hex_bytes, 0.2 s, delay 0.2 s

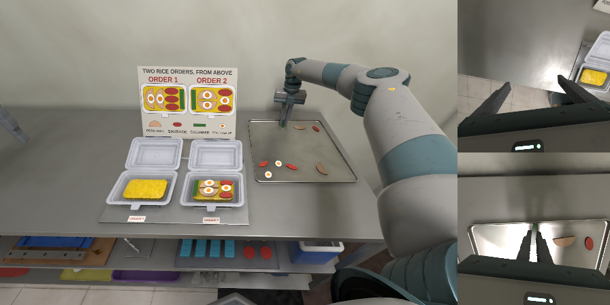R 267 508 738, 0 100 0, 98 0 -19, 13. L -595 294 337, 0 100 0, 95 0 33, 128. Base. Head -19 44. Camera 1347, 0 69 72, 100 0 0

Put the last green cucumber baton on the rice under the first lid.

7D67E2760800800800E85800800800800800800000800800800800800
